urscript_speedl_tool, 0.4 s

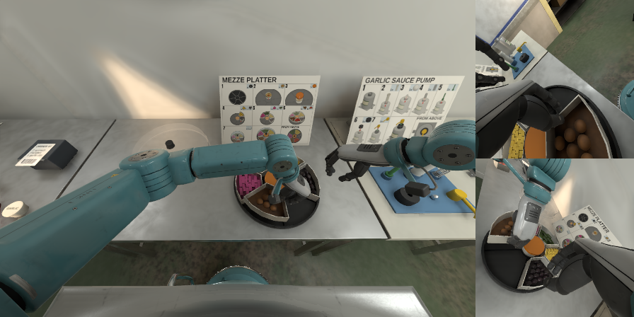R 291 393 252, 0 100 0, -68 0 73, 16, tips 15 31 124, 23 62 126, 7 62 125. L 151 481 213, -21 98 3, -98 -21 1, 0, tips 15 -39 124, 24 -53 125, 7 -52 126. Base. Head 0 52. Camera 565, 0 78 62, 100 0 0

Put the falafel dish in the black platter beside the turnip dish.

speedl(in_tool([0.000, 0.000, 0.000, 0.00, 0.00, 0.00]), a=5) # right
rq_move(211) # right
set_thumb([0.000, 0.000, 0.000]) # right
set_index([0.000, 0.000, 0.000]) # right
set_middle([0.000, 0.000, 0.000]) # right
speedl(in_tool([0.005, -0.013, 0.077, -0.02, -0.01, 0.00]), a=5) # left
rq_move(255) # left
set_thumb([0.000, 0.000, 0.000]) # left
set_index([0.000, 0.000, 0.000]) # left
set_middle([0.000, 0.000, 0.000]) # left
set_base([0.000, 0.000, 0.000])
set_head([0.00, 0.00])
